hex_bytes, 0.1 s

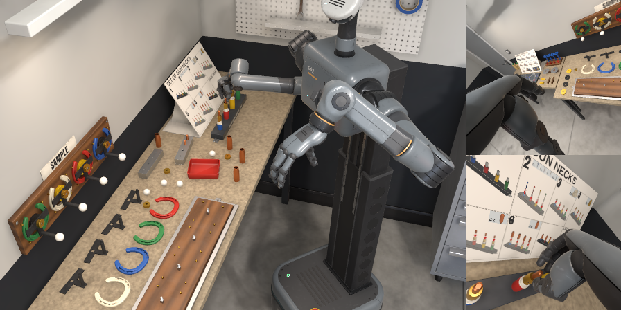R -76 1313 2066, 0 100 0, -52 0 85, 20, tips 17 28 123, 25 64 124, 6 63 124, -13 40 62. L 130 887 1044, 0 100 0, 90 0 44, 96, tips 17 13 122, 29 -106 123, 6 -107 125, -18 -107 121. Base. Camera 2318, -2 63 78, 100 3 0

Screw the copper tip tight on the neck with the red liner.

80080080080B80A599CE0800800800800800800800800800800800800800800800800800800000800800800800800800800800800800800800800800800
